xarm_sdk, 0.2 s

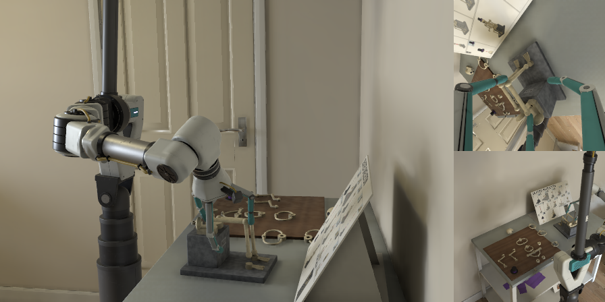R 566 -494 116, 1 57 -82, -88 -39 -28, 106, tips 0 -62 199, 45 26 199, -54 33 199. Camera 897 -1583 485, -28 95 -16, 96 28 -3
arm.set_servo_cartesian([566.0, -493.8, 116.0, -160.9, 29.7, -56.4])
arm.set_gripper_position(514)
arm.move_thumb(0.0, -61.7, 199.0)
arm.move_index(45.4, 26.4, 199.2)
arm.move_middle(-54.2, 33.3, 199.2)

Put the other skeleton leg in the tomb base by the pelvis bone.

arm.set_servo_cartesian([566.1, -493.6, 112.9, -160.9, 29.7, -56.4])
arm.set_gripper_position(440)
arm.move_thumb(0.0, -54.7, 199.2)
arm.move_index(45.1, 26.2, 199.2)
arm.move_middle(-47.6, 24.6, 199.3)
